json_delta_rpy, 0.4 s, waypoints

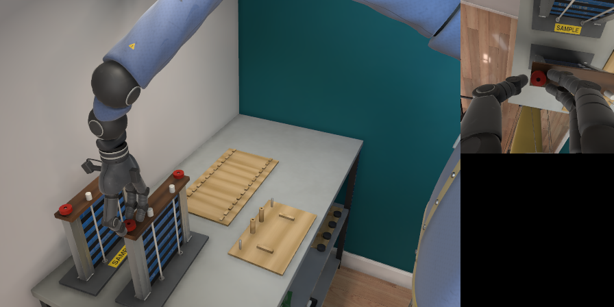R 787 110 282, 0 0 -100, 17 -99 0, 35, tips 0 -29 177, 15 28 178, -15 28 178. Base. Camera 217 637 907, 41 -75 -52, -88 -47 -2

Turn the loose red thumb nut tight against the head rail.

{"arm": {"position": {"x": -2.6, "y": -2.7, "z": -6.5}, "rotation": {"roll": 0.3, "pitch": 0.1, "yaw": 49.0}, "thumb": {"thumb_x": 0.0, "thumb_y": -0.6, "thumb_z": 0.0}, "index": {"index_x": 0.0, "index_y": 0.4, "index_z": 0.0}, "middle": {"middle_x": 0.0, "middle_y": -0.3, "middle_z": -0.1}}}
